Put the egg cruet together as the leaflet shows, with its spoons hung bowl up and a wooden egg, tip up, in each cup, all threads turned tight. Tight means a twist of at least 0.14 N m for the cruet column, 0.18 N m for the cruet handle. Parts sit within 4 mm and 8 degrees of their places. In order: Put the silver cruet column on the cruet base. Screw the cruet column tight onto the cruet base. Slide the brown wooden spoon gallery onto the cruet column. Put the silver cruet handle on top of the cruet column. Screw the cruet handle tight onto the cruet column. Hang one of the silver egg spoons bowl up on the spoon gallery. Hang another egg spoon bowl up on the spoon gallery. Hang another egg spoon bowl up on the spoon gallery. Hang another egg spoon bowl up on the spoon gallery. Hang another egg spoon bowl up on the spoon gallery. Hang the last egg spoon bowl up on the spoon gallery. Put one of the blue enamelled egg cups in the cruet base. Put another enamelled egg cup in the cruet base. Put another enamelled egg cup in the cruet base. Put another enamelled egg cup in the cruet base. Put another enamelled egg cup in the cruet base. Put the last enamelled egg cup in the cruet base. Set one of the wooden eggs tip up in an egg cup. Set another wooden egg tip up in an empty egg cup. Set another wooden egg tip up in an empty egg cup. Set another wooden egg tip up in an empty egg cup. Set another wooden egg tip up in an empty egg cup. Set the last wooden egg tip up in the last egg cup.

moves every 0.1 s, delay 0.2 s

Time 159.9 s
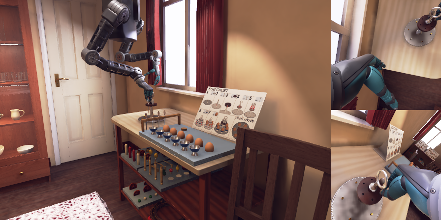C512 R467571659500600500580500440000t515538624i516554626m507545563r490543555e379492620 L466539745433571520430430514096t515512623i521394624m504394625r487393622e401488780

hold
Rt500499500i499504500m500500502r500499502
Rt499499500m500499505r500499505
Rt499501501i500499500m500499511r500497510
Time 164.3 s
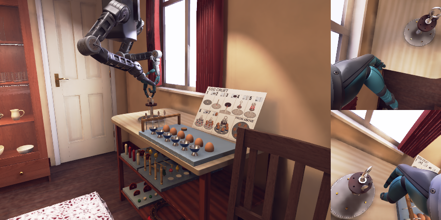C512 R471561646501600499597500526008t515531624i515563625m507543574r490540566e392479576 L466539745433571520430430514096t515512623i521394624m504394625r487393622e401488780

R505501490500481500500
R505501491501481500500
R505501491501480500500
R506501490500480500500
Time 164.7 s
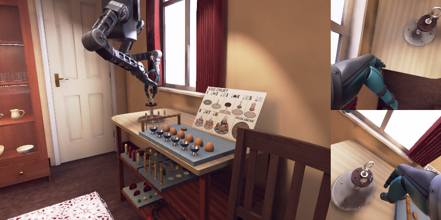C512 R473561642500600500585500552008t515531624i515563625m507543574r490540566e403472565 L466539745433571520430430514096t515512623i521394624m504394625r487393622e401488780

R505501490500480500500
R505502490500480501500
R506502490500480501500
R506501490501480500500
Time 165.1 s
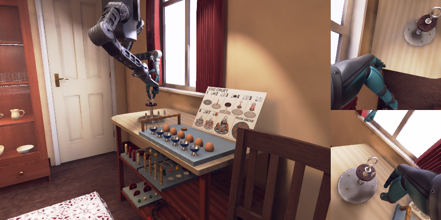C512 R475562638500600500569500572008t515531624i515563625m507543574r490540566e415466557 L466539745433571520430430514096t515512623i521394624m504394625r487393622e401488780

R505501490501480500500
R505501490500481500500
R506501490500481500500
R505502490500480501500
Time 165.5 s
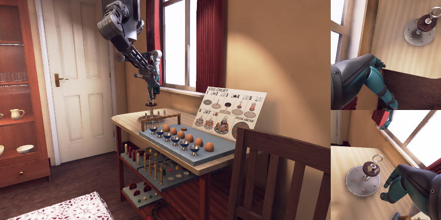C512 R478562634500600500543500590008t515531624i515563625m507543574r490540566e428459553 L466539745433571520430430514096t515512623i521394624m504394625r487393622e401488780

R506502490500480501500
R506501492500480500500
R505500492500479500500
R505500492500479500500
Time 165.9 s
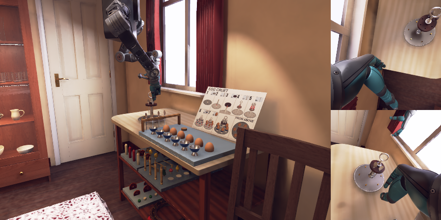C512 R480563629500600500516500599008t515531624i515563625m507543574r490540566e438454553 L466539745433571520430430514096t515512623i521394624m504394625r487393622e401488780

R505501491500480500500
R505502490500480500500
R506502490500480500500
R506501490500480500500
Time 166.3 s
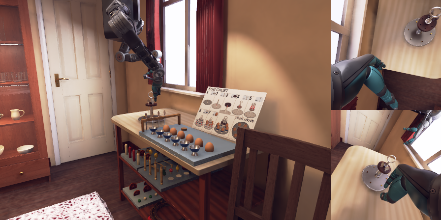C512 R482563626500600500487500599008t515531624i515563625m507543574r490540566e442455554 L466539745433571520430430514096t515512623i521394624m504394625r487393622e401488780

R506501491500480501500
R506501490500481501500e514502506
R506502491500481500500e516502507
R505502490500480500500
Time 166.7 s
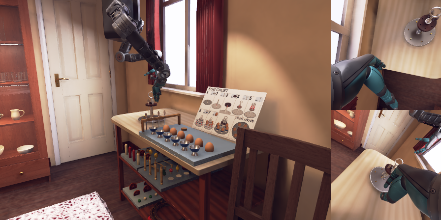C512 R484564622500600500459500591008t515531624i515563625m507543574r490540566e446457556 L466539745433571520430430514096t515512623i521394624m504394625r487393622e401488780

R505501491500480500500
R505501490499480500500
R505501490499480500500
R505502491500480500500
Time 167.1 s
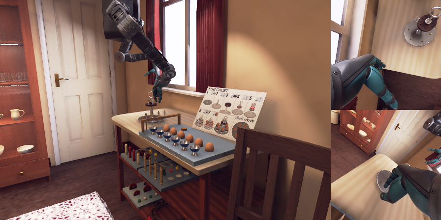C512 R486564618500600501435500576008t515531624i515563625m507543574r490540566e452458559 L466539745433571520430430514096t515512623i521394624m504394625r487393622e401488780

R506502491500480500500
R506501491500480500500
R505501490499481500500
R505501490499481500500
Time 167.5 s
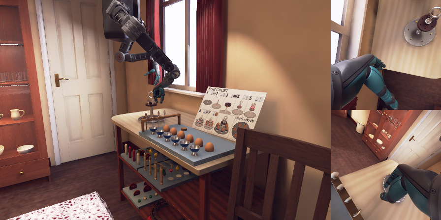C512 R488565614500600501416500554008t515531624i515563625m507543574r490540566e457460562 L466539745433571520430430514096t515512623i521394624m504394625r487393622e401488780

R506501490500480500500e514499508
R506501491500480500500
R505502490500480500500
R504502491500480500500
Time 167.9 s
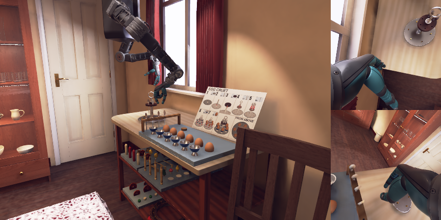C512 R490565610500600501405500531008t515531624i515563625m507543574r490540566e462460565 L466539745433571520430430514096t515512623i521394624m504394625r487393622e401488780

R505501491500480500500
R506501491499480500500
R506502491499481500500
R505503491500481500500
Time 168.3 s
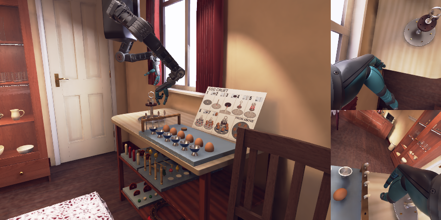C512 R492566606500600501400500503008t515531624i515563625m507543574r490540566e466460567 L466539745433571520430430514096t515512623i521394624m504394625r487393622e401488780

R505503491500480500500
R505504491500480500500e508497505
R505505491500480500500
R505507491500481500500
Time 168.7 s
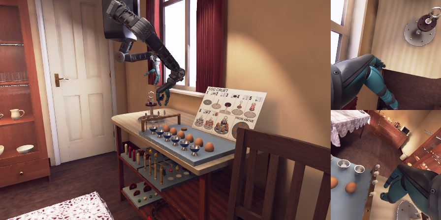C512 R494567601500600500404500471008t515531624i515563625m507543574r490540566e468460569 L466539745433571520430430514096t515512623i521394624m504394625r487393622e401488780

R504508493500485500500
R504508494500491500500
R502506496500496500500
hold
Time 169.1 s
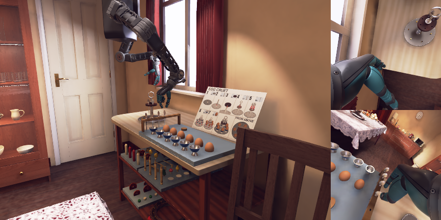C512 R496569598500600501413500450008t515531624i515563625m507543574r490540566e471460571 L466539745433571520430430514096t515512623i521394624m504394625r487393622e401488780

hold
hold
R500502501
R500506502499500499500
R500511503
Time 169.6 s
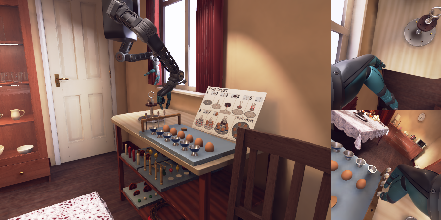C512 R497571597500600500415500447008t515531624i515563625m507543574r490540566e471460572 L466539745433571520430430514096t515512623i521394624m504394625r487393622e401488780

R499515503t500505500i501495500
R499513502
R500509501i500495500
Rt500504500i500495500
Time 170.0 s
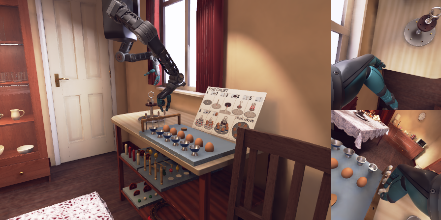C512 R497576598500600500415500447004t515533624i516561626m507543574r490540566e472463574 L466539745433571520430430514096t515512623i521394624m504394625r487393622e401488780

R500502499t500504500i500495500
Rt500504500i501495500
R500500500i501495500
Rt500504498i501495498
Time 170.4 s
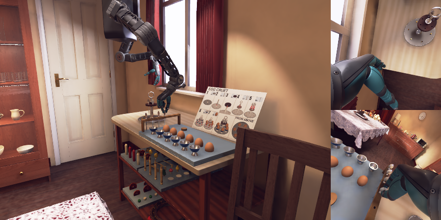C512 R497578598500600500415500447000t515537624i516555626m507543574r490540566e472464576 L466539745433571520430430514096t515512623i521394624m504394625r487393622e401488780

Rt501509497i502490496m500500497r500500497
Rt501513495i502489495
Rt501515495i501491496m500500497r500500497
R500499500t502515495i501493496m500500497r500500497
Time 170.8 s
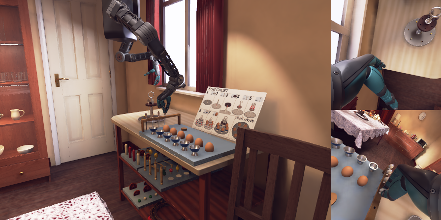C512 R497577598500600500415500447000t515536625i517551625m507544572r490540564e472464576 L466539745433571520430430514096t515512623i521394624m504394625r487393622e401488780

R500494500t502514495m500500497
R500487500t503514495i502491495m500500497r500500497
R501474500
R501462500t502510496i502487495m500500497r500501497
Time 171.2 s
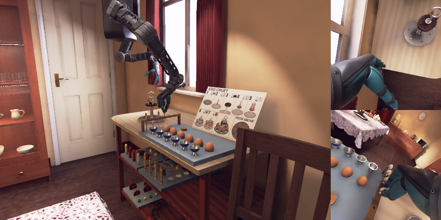C512 R497576598500600500415500447000t515539624i517554625m507544569r490540561e472464575 L466539745433571520430430514096t515512623i521394624m504394625r487393622e401488780

R501453500500502500500e496473480
R500450502500504501500m500500497r500501498e495473481
R501457509500508501500e497480487
R502468518500511501500i501488495m500501498r500501499
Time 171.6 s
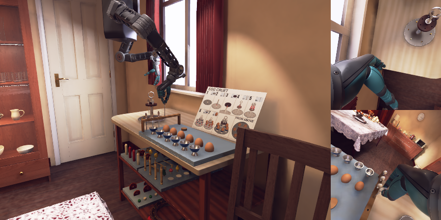C512 R497559599501600500414501449000t515539623i517553625m507544565r490541558e470456568 L466539745433571520430430514096t515512623i521394624m504394625r487393622e401488780

R504480533500514500500
R507490545500515500500
R507497552500517501500
R507498554501518501500
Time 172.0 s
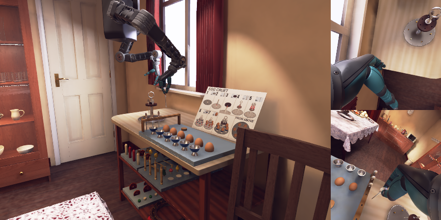C512 R498547608501600500407501464000t515539623i516553625m507545563r490542556e470450566 L466539745433571520430430514096t515512623i521394624m504394625r487393622e401489780

R507499554501518500500e517511525
R507499554500517499500
R507499555500517500500
R506499555500518500500
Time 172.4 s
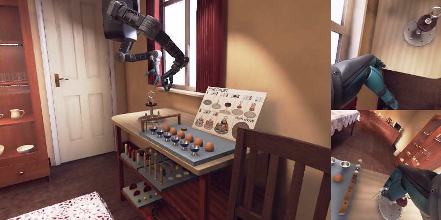C512 R502546631500600500401500488000t515539623i516553625m507545563r490543556e478456575 L466539745433571520430430514096t515512623i521394624m504394625r487393622e401489780

R506499554501518500500
R503499554501518500500e510510526
R499499554500518499500e509508525
R495498554500518499500e506509523
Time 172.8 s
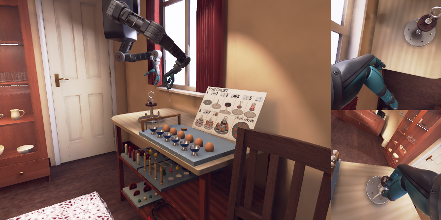C512 R505546653500600500401500514000t515539623i516553625m507545563r490543556e483462587 L466539745433571520430430514096t515512623i521394624m504394625r487393622e401488780

R486498551501517500500e501511518
R476498545501517500500t503511497i502489496r500501499e498511510
R464499534501517500500e492510498
R456501523501517500500
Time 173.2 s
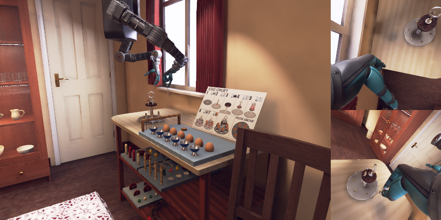C512 R503546673500600499406500535000t515539623i516553625m507545563r490543556e486466597 L466539745433571520430430514096t515512623i521394624m504394625r487393622e401488780

R458506513500515500500
R466512508500513500500
R480514504501508500500
R490513501501504500500
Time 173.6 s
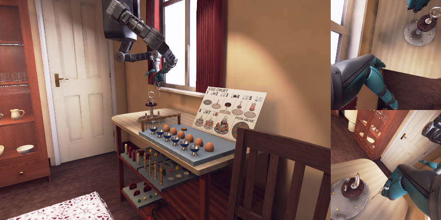C512 R485547685500600499419500558000t515539624i517554625m507545563r490543556e482470595 L466539745433571520430430514096t515512623i521394624m504394625r487393622e401488780

R497508500
R499504500
hold
R500500500
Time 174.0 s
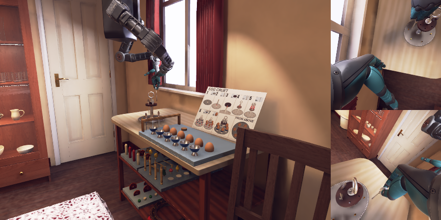C512 R481551686500600500422500563000t516539624i517554625m507545563r490543556e479473593 L466539745433571520430430514096t515512623i521394624m504394625r487393622e401488780

hold
R498500495
R495500489
R492500483
R491500481
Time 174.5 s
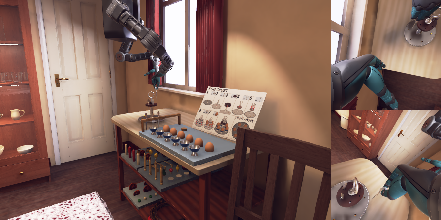C512 R481552685500600500422500563000t515539624i517554625m507545563r490543556e478473593 L466539745433571520430430514096t515512623i521394624m504394625r487393622e401488780

R491500481
R492500483e495494485
R494500488
R497501493
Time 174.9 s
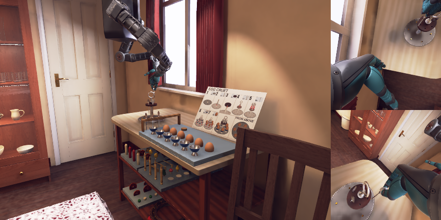C512 R478552678500600500422500563000t516539624i517554625m507545563r490543556e475472586 L466539745433571520430430514096t515512623i521394624m504394625r487393622e401488780

R499503497
R500504499
R500505500
R500506501
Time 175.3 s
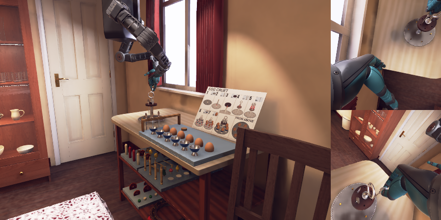C512 R476552674500600500422500563000t516539624i517554625m507545563r490543556e473471583 L466539745433571520430430514096t515512623i521394624m504394625r487393622e401488780

R500505500
R500502500
hold
hold
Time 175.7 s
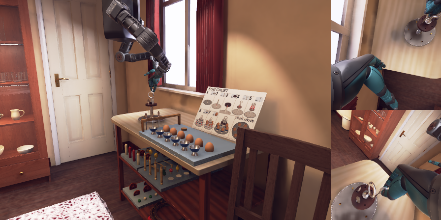C512 R476554674500600500422500563000t516539624i517554625m507545563r490543556e473472584 L466539745433571520430430514096t515512623i521394624m504394625r487393622e401488780

R501504500
R503510500
R502519500
R501525500
R499528499
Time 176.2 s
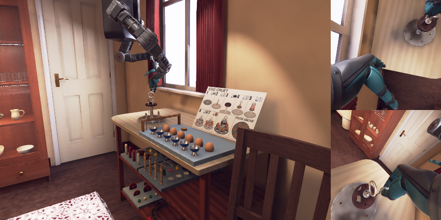C512 R476556674500600500422500563000t516539624i517554626m507545563r490543556e473472584 L466539745433571520430430514096t515512623i521394624m504394625r487393622e401488780

R500525499
R500519499
R500513500t502508497i501491496
R500507500t501503499i501497499
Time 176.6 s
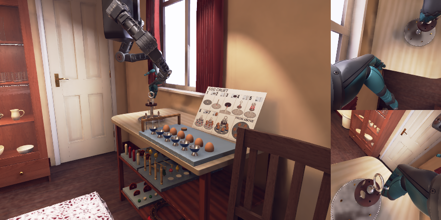C512 R476567674500600500422500563000t516539624i517554625m507545563r490543556e471477588 L466539745433571520430430514096t515512623i521394624m504394625r487393622e401488780

R500503501t500499500i500501500
Rt500497500i500503500
Rt500496500i499504500
hold
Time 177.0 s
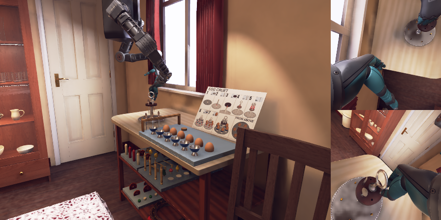C512 R477571674500600500422500563000t515538624i517555626m507545563r490543556e471478590 L466539745433571520430430514096t515512623i521394624m504394625r487393622e401488780

Ri499504500m500500502r500499502
Rr500498506
Rt500501500i500499500m499499511r500497510
R503499504t500503499i501495499m499499509
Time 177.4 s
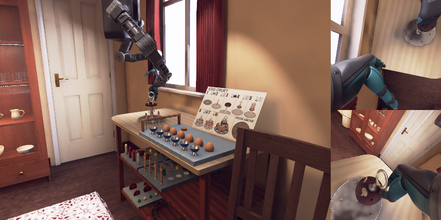C512 R477571674500600500422500563002t515535624i516559625m507545564r490543556e471478590 L466539745433571520430430514096t515512623i521394624m504394625r487393622e401488780

R506499509500499500500t500501500i500499500m500500507
R505499513t500503500i500497499r500500501
R501500514500499500500t500499501i500502501m500500501
R494500512t500501500i500498500e505501510
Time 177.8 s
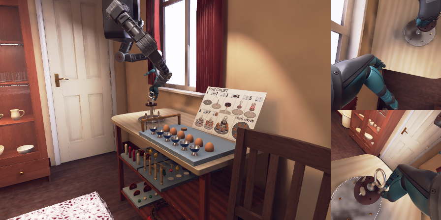C512 R478571676500600500422500562000t515536623i516556625m506544574r490540566e472479591 L466539745433571520430430514096t515512623i521394624m504394625r487393622e401488780

R490500509500499500500t500498501i500502501
R490499501
R491500494500499500500
R498500490
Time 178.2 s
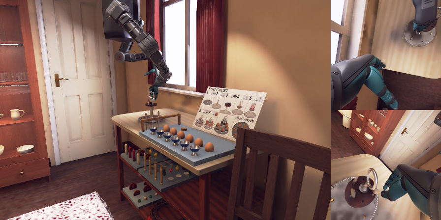C512 R477570681500600500421500561000t515536624i516557625m506544574r490540566e474479595 L466539745433571520430430514096t515512623i521394624m504394625r487393622e401488780

R505500490
R510500491
R509500491
R505500493
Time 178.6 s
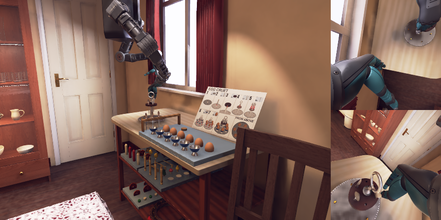C512 R475570678500600500420500561001t515535625i516558626m506544574r490540566e472479592 L466539745433571520430430514096t515512623i521394624m504394625r487393622e401488780

R501501494
R499501496
R499500498
R501500502
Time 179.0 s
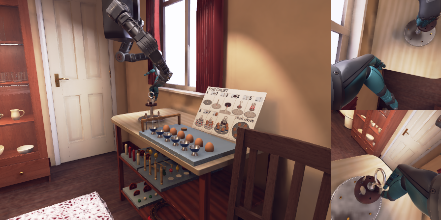C512 R478570675500600500420500561001t515535625i516558626m506544574r490540566e472478591 L466539745433571520430430514096t515512623i521394624m504394625r487393622e401488780

R503500505
R503500504
hold
hold
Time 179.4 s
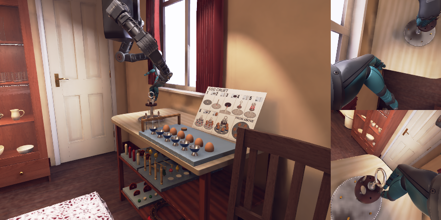C512 R478571675500600500420500561001t515535625i516558626m506544574r490540566e472478591 L466539745433571520430430514096t515512623i521394624m504394625r487393622e401488780

hold
R500493501t500495500i499505500
R500485501500499500500
R499475504500498500500
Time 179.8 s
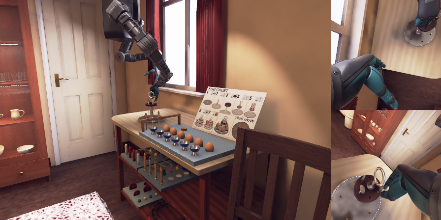C512 R478571675500600500420500561001t515535625i516558626m506544574r490540566e473478592 L466539745433571520430430514096t515512623i521394624m504394625r487393622e401488780

R496470508500496500500
R487476519500494500500
R478486527500493500500e511501519
R466496523500492500500
